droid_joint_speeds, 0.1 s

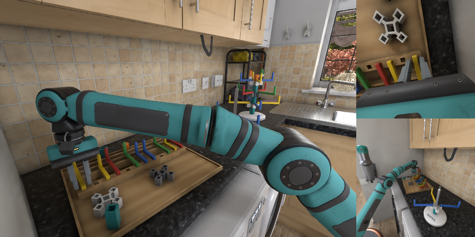R joints -53 40 43 4 102 41, 610 765 47, -11 -2 -99, -23 97 0, 22. Base. Camera 132 698 363, 85 -43 -31, -46 -89 -2

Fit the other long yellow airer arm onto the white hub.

[0.00, 0.01, -0.02, 0.00, 0.02, 0.00, 0.87, 0.000, 0.000, 0.00]
